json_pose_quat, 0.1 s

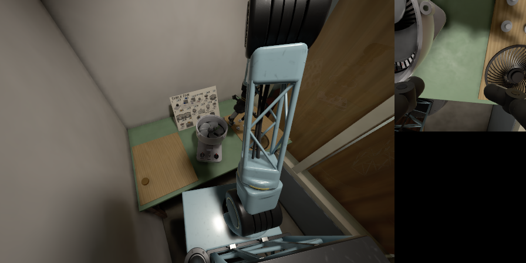R 579 -187 1040, 1 0 -100, 31 -95 1, 76, tips 0 -59 176, 30 124 157, 0 40 171, -30 124 157. Base. Camera 15 191 1700, 61 -10 -78, -16 -99 0
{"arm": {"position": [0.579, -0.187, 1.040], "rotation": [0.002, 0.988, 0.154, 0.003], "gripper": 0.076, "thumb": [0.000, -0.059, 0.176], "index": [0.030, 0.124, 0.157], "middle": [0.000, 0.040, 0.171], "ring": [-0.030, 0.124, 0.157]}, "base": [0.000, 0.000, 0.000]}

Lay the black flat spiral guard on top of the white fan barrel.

{"arm": {"position": [0.576, -0.223, 1.030], "rotation": [0.008, 0.989, 0.146, 0.006], "gripper": 0.062, "thumb": [0.000, -0.049, 0.176], "middle": [0.000, 0.037, 0.164]}}
